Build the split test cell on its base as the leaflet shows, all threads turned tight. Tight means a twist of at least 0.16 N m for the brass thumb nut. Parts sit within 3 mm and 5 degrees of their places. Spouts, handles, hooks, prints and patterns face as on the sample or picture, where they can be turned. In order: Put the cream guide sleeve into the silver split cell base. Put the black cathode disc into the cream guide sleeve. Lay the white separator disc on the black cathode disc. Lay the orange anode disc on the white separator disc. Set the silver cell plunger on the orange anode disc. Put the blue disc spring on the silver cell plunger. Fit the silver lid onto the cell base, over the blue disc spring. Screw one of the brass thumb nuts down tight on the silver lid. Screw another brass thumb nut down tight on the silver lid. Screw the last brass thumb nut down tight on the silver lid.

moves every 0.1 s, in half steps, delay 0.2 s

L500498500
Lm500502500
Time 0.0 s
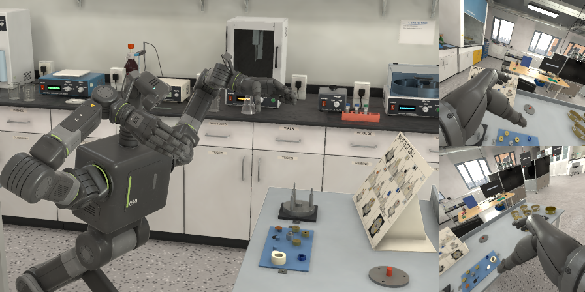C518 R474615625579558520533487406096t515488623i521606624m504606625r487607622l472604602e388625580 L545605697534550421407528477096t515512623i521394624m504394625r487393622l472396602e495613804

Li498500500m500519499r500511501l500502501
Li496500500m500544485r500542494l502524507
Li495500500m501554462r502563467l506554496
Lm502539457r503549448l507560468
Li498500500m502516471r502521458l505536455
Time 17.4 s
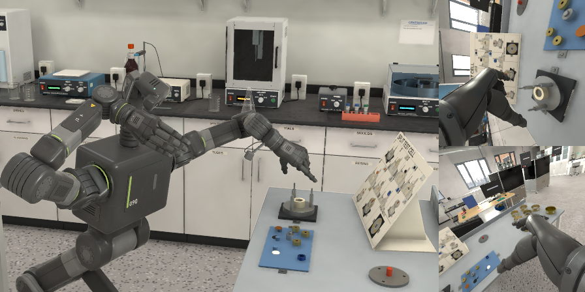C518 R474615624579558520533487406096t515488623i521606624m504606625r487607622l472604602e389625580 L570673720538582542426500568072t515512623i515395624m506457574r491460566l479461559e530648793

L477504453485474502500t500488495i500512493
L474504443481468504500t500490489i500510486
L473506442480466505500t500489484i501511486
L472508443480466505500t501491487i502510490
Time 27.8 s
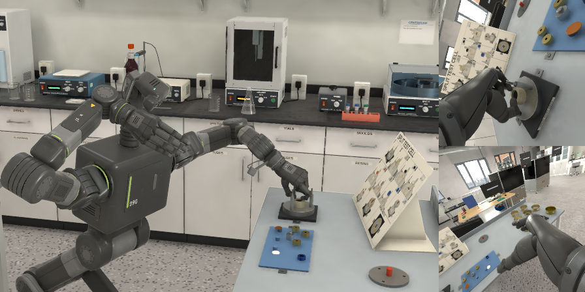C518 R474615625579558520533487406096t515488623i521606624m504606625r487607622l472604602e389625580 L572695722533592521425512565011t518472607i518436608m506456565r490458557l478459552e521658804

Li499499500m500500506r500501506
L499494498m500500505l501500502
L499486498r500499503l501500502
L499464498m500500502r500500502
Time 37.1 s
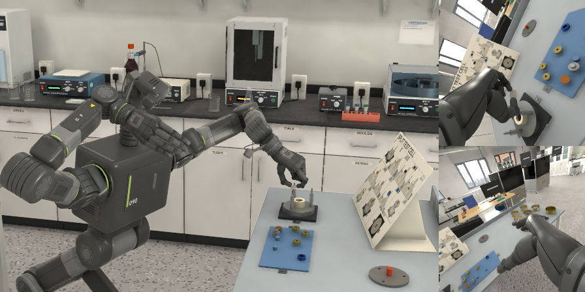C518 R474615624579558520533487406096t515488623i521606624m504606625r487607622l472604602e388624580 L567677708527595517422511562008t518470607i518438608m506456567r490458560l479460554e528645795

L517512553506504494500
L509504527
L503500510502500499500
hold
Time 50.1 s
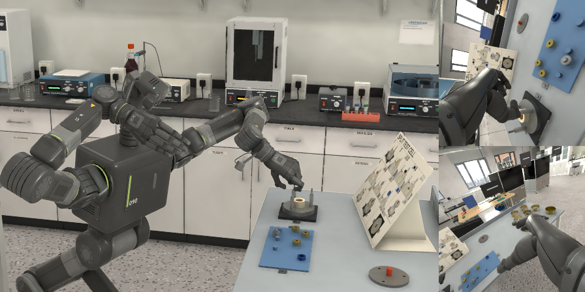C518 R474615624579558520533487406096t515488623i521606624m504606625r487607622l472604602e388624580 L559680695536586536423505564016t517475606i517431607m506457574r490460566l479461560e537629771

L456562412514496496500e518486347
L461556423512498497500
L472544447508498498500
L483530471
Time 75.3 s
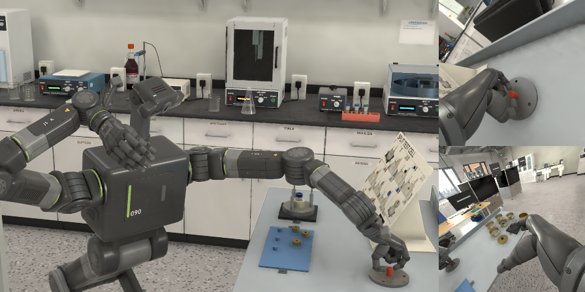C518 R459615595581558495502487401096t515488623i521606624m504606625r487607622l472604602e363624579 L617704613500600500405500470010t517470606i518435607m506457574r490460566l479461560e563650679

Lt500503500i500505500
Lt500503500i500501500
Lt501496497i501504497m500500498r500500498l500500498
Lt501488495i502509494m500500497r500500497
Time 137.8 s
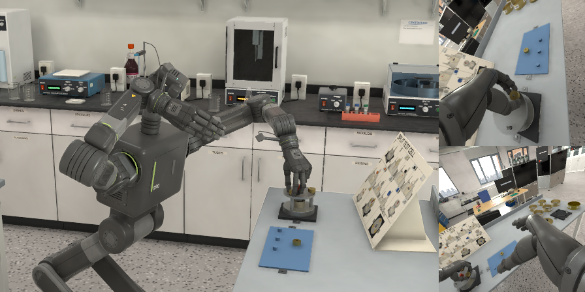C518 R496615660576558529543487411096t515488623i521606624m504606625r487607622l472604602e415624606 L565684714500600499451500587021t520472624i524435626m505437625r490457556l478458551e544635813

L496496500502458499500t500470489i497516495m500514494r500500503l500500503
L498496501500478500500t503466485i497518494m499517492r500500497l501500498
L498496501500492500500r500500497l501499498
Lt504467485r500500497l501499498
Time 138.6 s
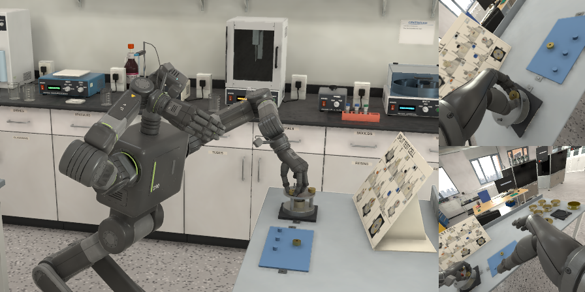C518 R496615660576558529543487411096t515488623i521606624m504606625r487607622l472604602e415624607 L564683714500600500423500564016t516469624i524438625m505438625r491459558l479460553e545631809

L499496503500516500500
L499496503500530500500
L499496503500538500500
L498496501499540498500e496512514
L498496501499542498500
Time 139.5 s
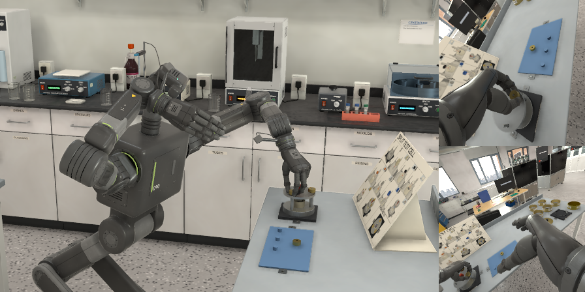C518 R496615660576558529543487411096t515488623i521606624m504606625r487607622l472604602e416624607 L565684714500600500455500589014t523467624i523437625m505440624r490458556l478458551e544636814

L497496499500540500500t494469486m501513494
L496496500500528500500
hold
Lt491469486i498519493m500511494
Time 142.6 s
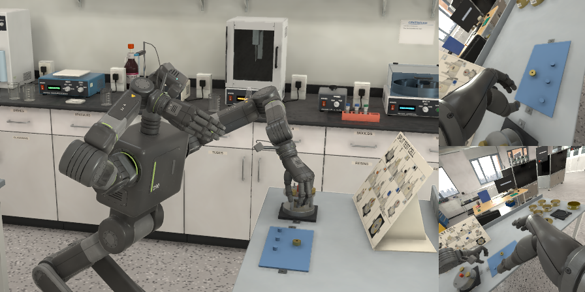C518 R496615660576558529543487411096t515488623i521606624m504606625r487607622l472604602e415624607 L562683680500600501436499577027t515474624i523433625m506432626r490459566l478461559e548623777

L492538414499460498500
L492538426499466498500
L495530447499476498500
L498522469497484499500
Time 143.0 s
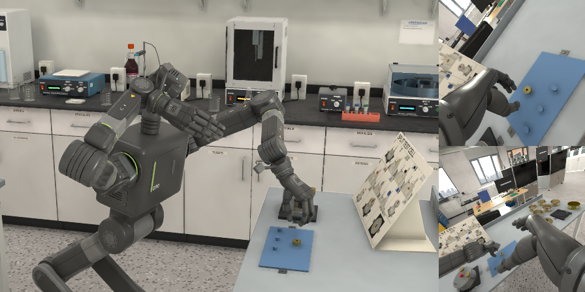C518 R496615660576558529543487411096t515488623i521606624m504606625r487607622l472604602e415624607 L561690663500600501418499557027t515474624i523433625m506432626r490459566l478461559e545624754

L499512491
hold
L499498503500500500500
hold
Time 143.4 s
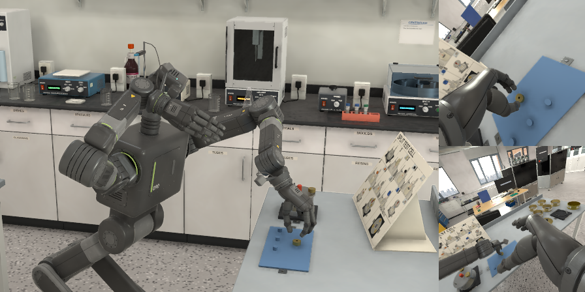C518 R496615660576558529543487411096t515488623i521606624m504606625r487607622l472604602e416624607 L561694658500600500414500551027t515474624i523433625m506432626r490459566l478461559e544626749

hold
L499506503
L499516503e500504496
L500528504e499506491
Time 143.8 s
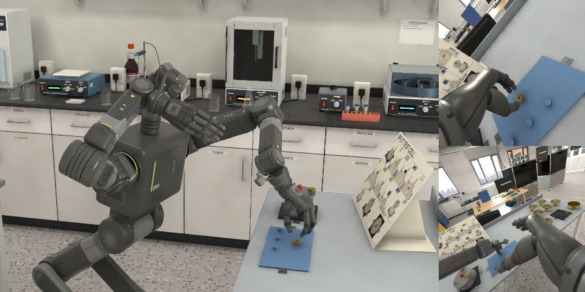C518 R496615660576558529543487411096t515488623i521606624m504606625r487607622l472604602e415624607 L561694658500600500414500551027t515474624i523433625m506432626r490459566l478461559e544626748

L502534503e502512492
L499530503
L499520503t500498500i500503500m500503500
L499508503t500495500i500505500m500506500
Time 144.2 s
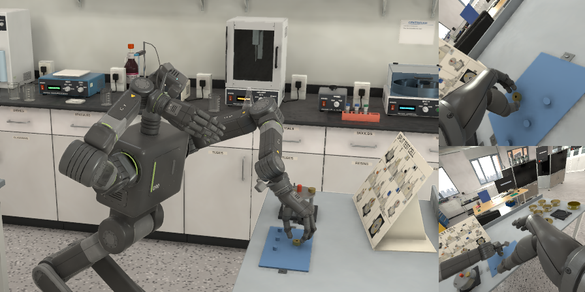C518 R496615660576558529543487411096t515488623i521606624m504606625r487607622l472604602e415624607 L561700658500600500414500551027t515474624i523433625m506432626r490459566l478461559e544628747

L499502503i500505500m500506500
Lt500496500i500505500m500506500
L499500503t500498500i500501500m500502499
Lt501493498i500502499m500503498r500500498l501500499
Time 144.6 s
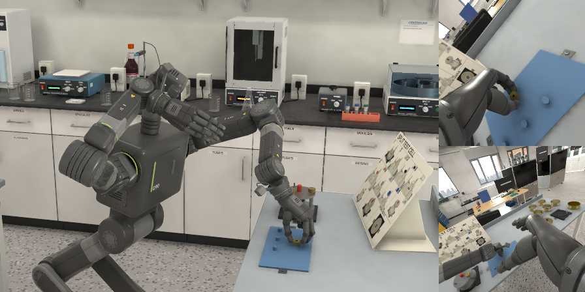C518 R496615660576558529543487411096t515488623i521606624m504606625r487607622l472604602e415624607 L561702658500600500414500551020t515472625i524437626m506437626r490459566l478461559e544629747

Lt501491498r500500497l501499497
Lt501491498i500504499m500505499r500500497
Lr500500497l501500497
L499496503i499504499m500505498r500500497l500500498
L499486503r500500497l500500498
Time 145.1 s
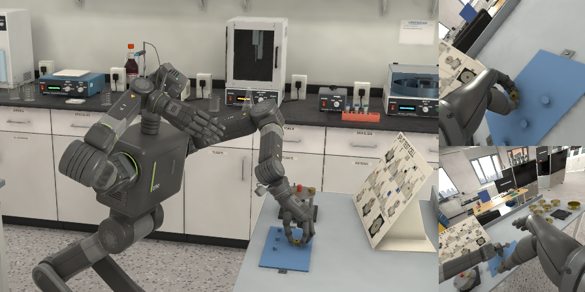C518 R496615660576558529543487411096t515488623i521606624m504606625r487607622l472604602e415624607 L561702658500600500414500551018t515471624i524438625m507437626r490459563l479460556e544629747

L498470504
L501446513500496500500r500499498l500499498
L503430529500490500500
L504428555500480500500e493454543
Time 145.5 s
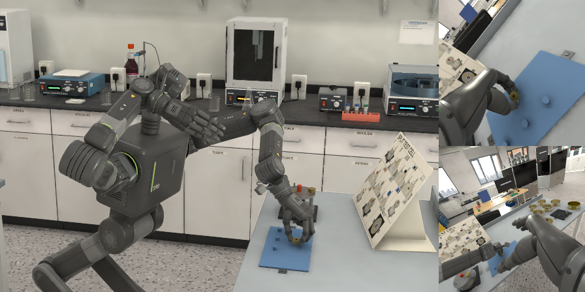C518 R496615660576558529543487411096t515488623i521606624m504606625r487607622l472604602e415624607 L561699659500600500414500551018t515471625i524438625m507438626r490459560l479460554e544627748

L508436581500470500500r500499498l500499499e494452557
L511444602500462500500e493452568
L511450611500458500500e494458573
L511452616500458500500e492462578
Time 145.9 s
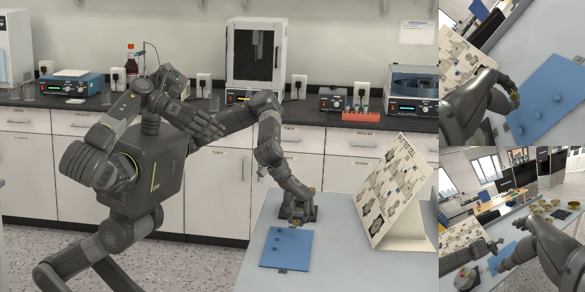C518 R496615660576558529543487411096t515488623i521606624m504606625r487607622l472604602e416624607 L562686670500600500407500538018t515471625i524438625m507438625r490458558l478459552e543618759

L511454619500458500500e490468579
L511458619501458502500e488474579
L512468620501456502500e487480577
L513482622503456501500
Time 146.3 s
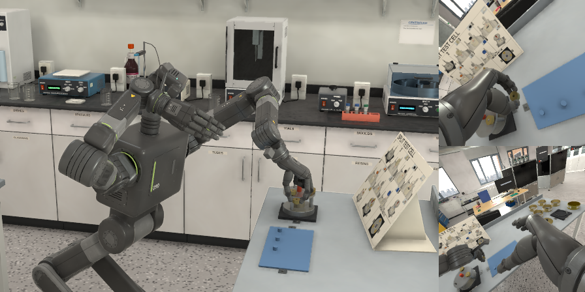C518 R496615660576558529543487411096t515488623i521606624m504606625r487607622l472604602e415624607 L564677692500600499401500511018t515471625i524438625m507438625r490458557l478458552e541611775

L512492625502456499500
L512502620502458499500
L511506611500462500500
L509506587501470502500
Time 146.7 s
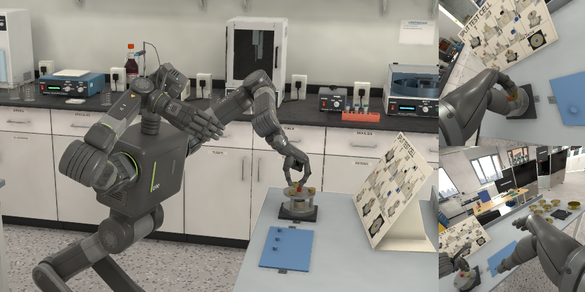C518 R496615660576558529543487411096t515488623i521606624m504606625r487607622l472604602e415624606 L566674715500600500402500482018t515471625i524438625m507438625r490458557l478458552e539611790

L504504560501480502500e503522542
L502500531503488501500e507518519
hold
hold
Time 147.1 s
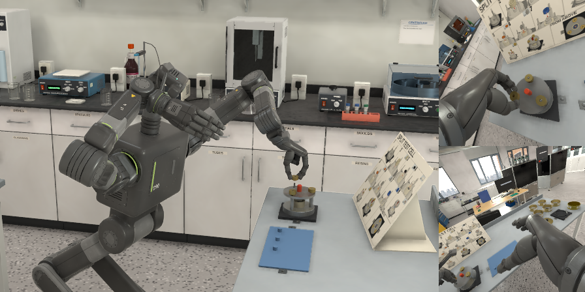C518 R496615660576558529543487411096t515488623i521606624m504606625r487607622l472604602e415624606 L568675730500600499406499465018t515471625i524438625m507438625r490458557l478458552e540615799

L498498501
hold
L498502504
L499508503
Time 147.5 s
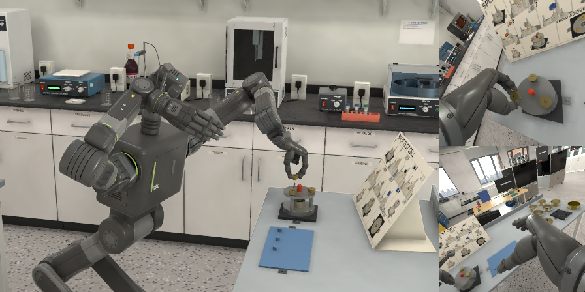C518 R496615660576558529543487411096t515488623i521606624m504606625r487607622l472604602e415624607 L568676731500600500407500464018t515471625i524438625m507438625r490458557l478458552e540615799

L499514503499500498500
L498516501
L498518501
L498516501
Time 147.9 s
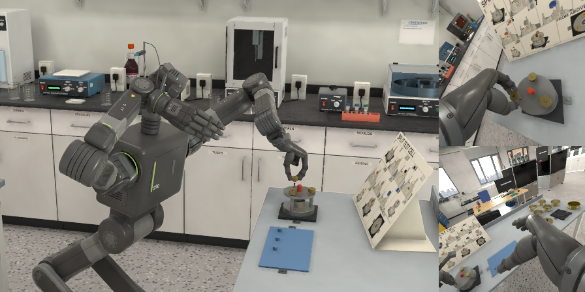C518 R496615660576558529543487411096t515488623i521606624m504606625r487607622l472604602e415624607 L568678731500600500407500464018t515471625i524438625m507438625r490458557l478458552e541616799

L498516501
L498512501
L498508501
hold
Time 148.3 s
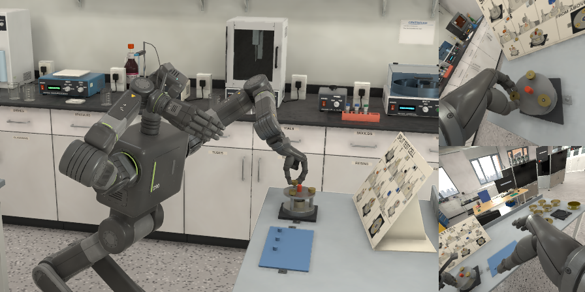C518 R496615660576558529543487411096t515488623i521606624m504606625r487607622l472604602e415624607 L568682731500600500407500464018t515471625i524438625m507437626r490458557l478458552e541617799

hold
L498498501t500494498i500503499m499503499
L501498502t500498500i500501500m500501500
L504498502502500496500t500501500i500499500m500499500
L506498506504500491500t500501500
L506498522505500488500t500501500i500497500m500498500
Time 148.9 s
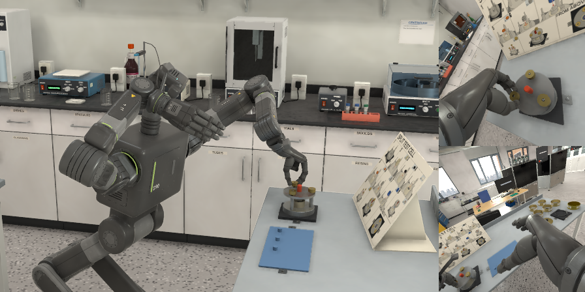C518 R496615660576558529543487411096t515488623i521606624m504606625r487607622l472604602e415624607 L569682731501600500407501464020t515473625i524437625m507437626r490458557l478458552e542617799

L511498535505500488500t500501500i500497500m500497500
L528500537502500492500t500500499i500496500m500496500
L546502520t500497499i500498500e499506514
L546502492t502494499
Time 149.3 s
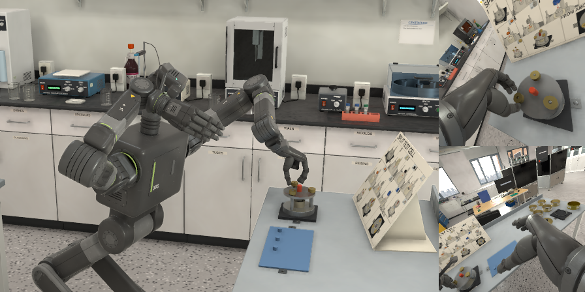C518 R495615660576558529543487411096t515488623i521606624m504606625r487607622l472604602e415624606 L571682736508600503407508464032t514481625i524434625m507434626r490458557l478458552e541618802

L530498464t505492499
L498498453i500499500
L470496455t509500501
L452498481t505505501
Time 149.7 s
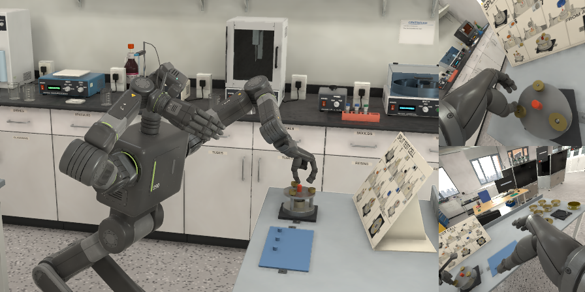C518 R496615661576558529543487411096t515488623i521606624m504606625r487607622l472604602e416624607 L577682732508600503407509464022t513469623i524433625m507432626r490458557l478458552e542618798

L451496512t502509502
L471498538t499508501
L496500549t496506501
L527502540t494502500e495512535
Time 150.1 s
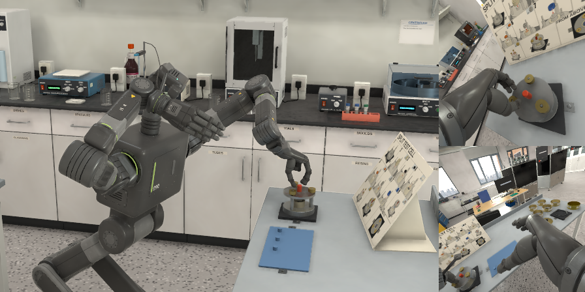C518 R495615660576558529543487411096t515488623i521606624m504606625r487607622l472604602e415624607 L570682732509600503407509464029t521476624i524432625m507432626r490458557l478458552e542617798

L548502519t494497500e499508514
L547500489t497494500
L530498464t502491500
L499498454t506493500
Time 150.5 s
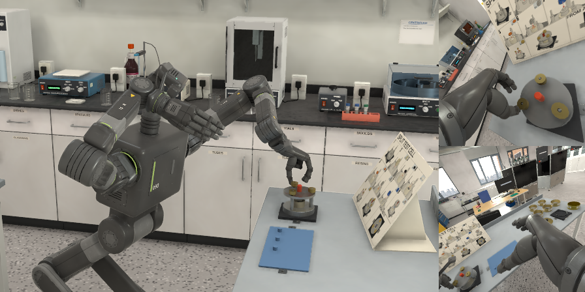C518 R496615661576558529543487411096t515488623i521606624m504606625r487607622l472604602e416624606 L576682736508600503407509464033t510480625i524432625m507432626r490458557l478458552e541619802

L474496455t512495500
L455494478t514504501
L450496506t508512502
L467496535t501515503
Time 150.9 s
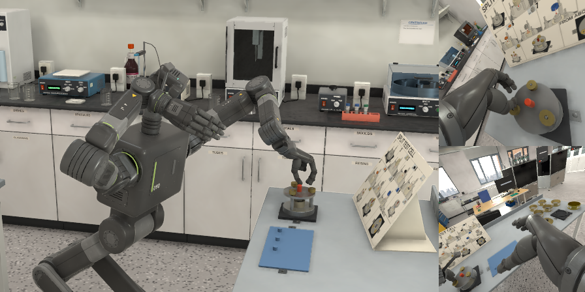C518 R496615660576558529543487411096t515488623i521606624m504606625r487607622l472604602e416624607 L574682729508600503407509464016t519463622i524432625m507432626r490458557l478458552e542617796

L493500548t496512502e489504541
L526502541t494506501
L547502521t493500500
L547502489t495494500
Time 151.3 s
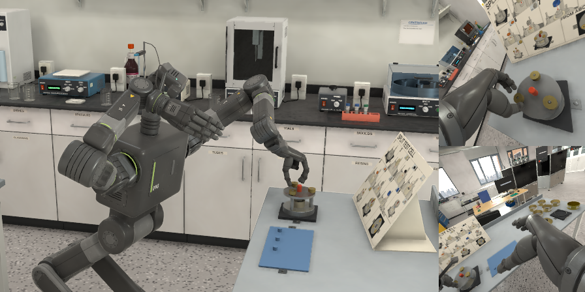C518 R495614660576558529543487411096t515488623i521606624m504606625r487607622l472604602e415624606 L571682736508600503407509464038t520485625i524432625m507432626r490458557l478458552e541618802

L534502467t500489500
L503498452t507487500
L476496454t513490500
L457494474t518494501
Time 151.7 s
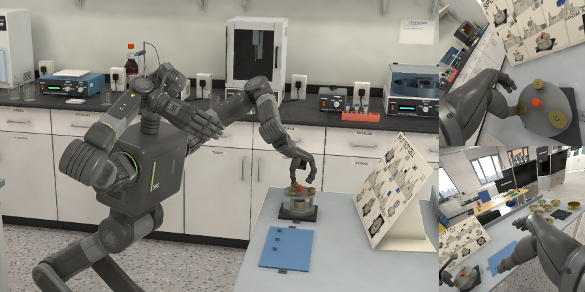C518 R496615661576558529543487411096t515488623i521606624m504606625r487607622l472604602e416624607 L576683734508600504407508464030t500477623i524432625m507432626r490458557l478458552e542618799

L455494494t524503502
L469494514t523511504e490494522
L493498527t523515504e489502534
L527502526t522514503
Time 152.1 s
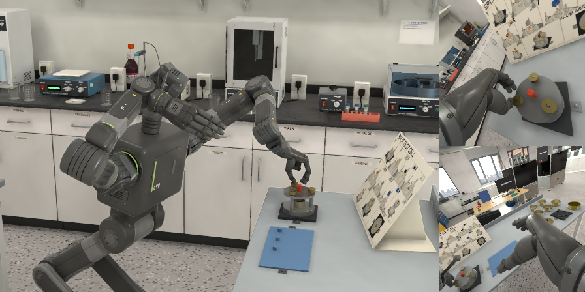C518 R496614661576558529543487411096t515488623i521606624m504606625r487607622l472604602e415624606 L570682734508600503407509465018t508465621i524432625m507432626r490458557l478458552e541617799

L552504514t515506501
L551502484
L538502462t511489499
L509500448t514479499
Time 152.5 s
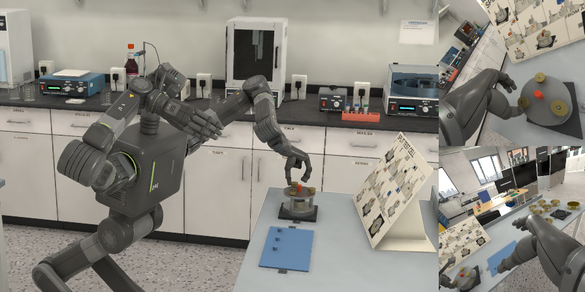C518 R495614661576558528543487411096t515488623i521606624m504606625r487607622l472604602e415624606 L574682736507600504407508465048t515495625i524432625m507432626r490458557l478458552e541619802

L486500455t513470498
L463500484t500478497r500500501l500500501
L457496513t494492499r500501502e491488508
L473494537t493499501l500500502
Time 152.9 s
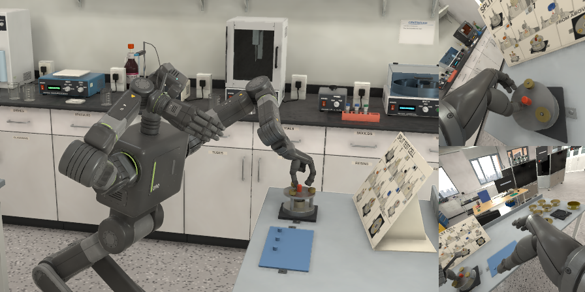C518 R496615660576558529543488411096t515488623i521606624m504606625r487607622l472604602e415624606 L573683729508600504407509464024t526471623i524432625m507432626r490458557l478458552e543617795

L495498547t493504502r500502503l501502503
L527500542t491502501r500500502
L549504525t490496499r500500502
L552502493t493491498
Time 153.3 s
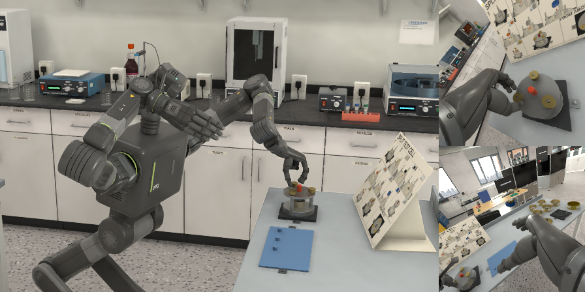C518 R495615660576558529543487411096t515488623i521606624m504606625r487607622l472604602e415624606 L570682735508600503407509464035t519482626i524432625m507432626r490460561l479460555e541618802

L537502465t499489498
L502498451t503494499e506484450
L470496455t507498500
L451496482498500504500t506503501
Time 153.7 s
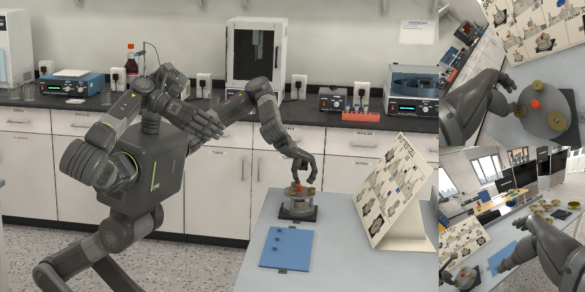C518 R496615661576558529543487411096t515488623i521606624m504606625r487607622l472604602e416624607 L577683732508600503407509464021t509468623i524432625m507432626r490459561l479460556e543618798

L449494508496500509500t503510503
L463484519495500512500t499512503
L479478519495500512500t495509502
L486484524t496504500r500500501l500500501
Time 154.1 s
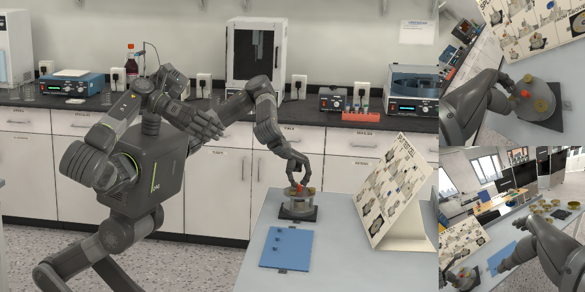C518 R495615660576558529543487411096t515488623i521606624m504606625r487607622l472604602e415624607 L569682730504600501407504464026t518473624i524432625m507432626r490459561l479460556e542617798

L485500534t498500500r500500502l500500502
L482514529501500502500t499498500
L485518506t500498500r500500502l500500502
L505514460r500500502e512490454
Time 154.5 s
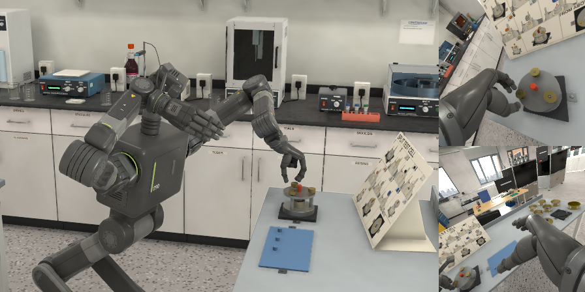C518 R496615660576558529543487411096t515488623i521606624m504606625r487607622l472604602e416624606 L566681735500600500407500464029t515476625i524432625m507432626r490459563l478460557e540618804

L525506428e518486423
L534500439r500500502l501500501e513492439
L528500481i500502500e506504487
L503498542i500501500e493508543
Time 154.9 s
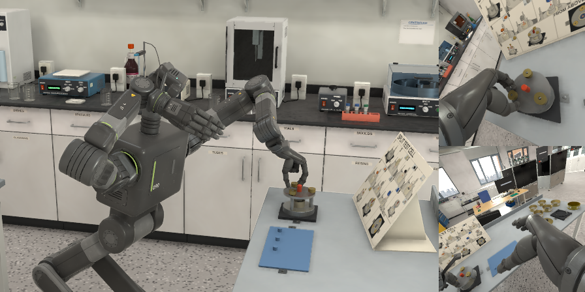C518 R496615660576558529543487411096t515488623i521606624m504606625r487607622l472604602e415624607 L569683726500600501407500464028t515475625i524432625m507431626r490459565l479460559e543617794

L478496577
L463498563
L469498518t499497499
L494500457
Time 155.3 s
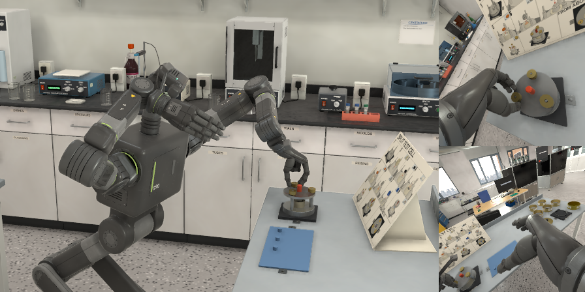C518 R496614661576558529543487411096t515488623i521606624m504606625r487607622l472604602e415624606 L567683736500600500407500464028t515475625i524432626m507432626r490459566l479460559e541619804

L520500422
L533500437
L529498479m500502499e503498482
L509496523
